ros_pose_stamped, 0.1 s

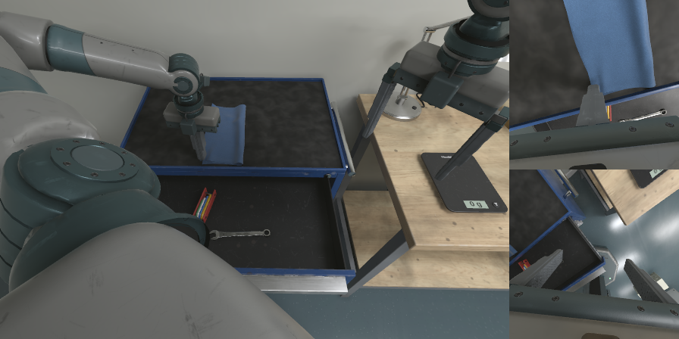R 514 96 358, 0 0 -100, 0 -100 0, 128. L 342 526 128, 0 1 -100, 60 -80 -1, 0. Camera 107 58 700, 42 44 -79, 72 -69 0
right_pose: {position: {x: 0.5143, y: 0.0963, z: 0.3583}, orientation: {x: 1.000, y: 0.000, z: -0.001, w: 0.001}}
right_gripper: {position: 0.1280}
left_pose: {position: {x: 0.3418, y: 0.5259, z: 0.1281}, orientation: {x: -0.949, y: -0.314, z: 0.000, w: 0.003}}
left_gripper: {position: 0.0000}

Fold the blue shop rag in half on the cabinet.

right_pose: {position: {x: 0.5141, y: 0.0961, z: 0.3584}, orientation: {x: 1.000, y: 0.000, z: -0.001, w: 0.001}}
left_pose: {position: {x: 0.3415, y: 0.5270, z: 0.1212}, orientation: {x: -0.950, y: -0.314, z: 0.000, w: 0.003}}
